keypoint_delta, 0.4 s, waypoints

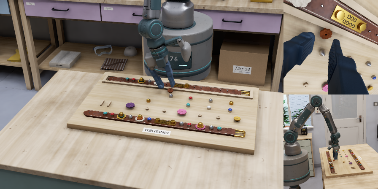R 90 819 1443, 31 95 -4, 95 -31 -11, 29. Camera 888, -2 51 86, 100 3 0

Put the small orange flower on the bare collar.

R502501506498499495496499481
